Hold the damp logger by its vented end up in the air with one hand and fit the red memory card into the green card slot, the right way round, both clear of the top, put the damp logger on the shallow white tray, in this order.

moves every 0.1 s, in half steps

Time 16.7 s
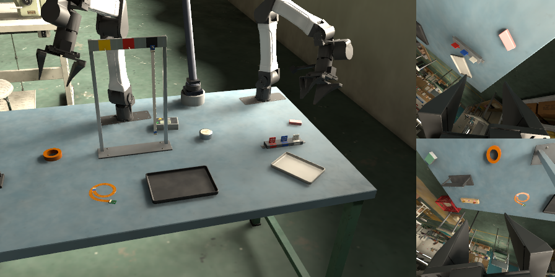C532 R394635536480588456590534528075 L601676607487579441582542538075

hold
R501498479493496496500 L488504500504506500500
R503492448484488492500 L472508500512516500500
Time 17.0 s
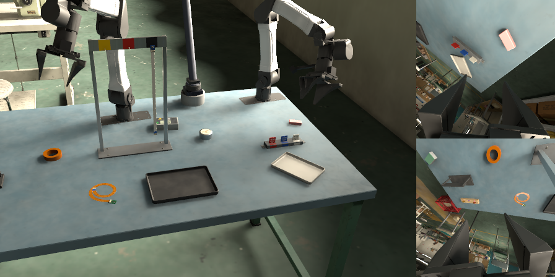C532 R394635536480588456590534528075 L601676607486579441582542538075

R511484408472478488500 L445514495521530501500
R515474369463468485500 L412516492527546502500
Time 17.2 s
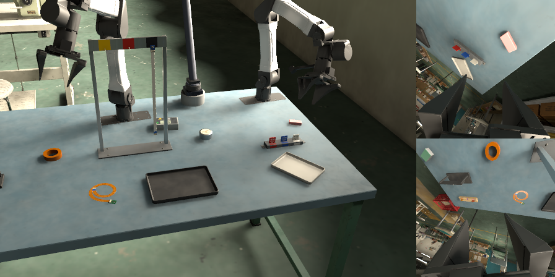C532 R395634534484587453590533529075 L598676607483581443584542535075

R534468357458454489500 L395518488531556500500
R561464366461442495500 L387518491530562497500
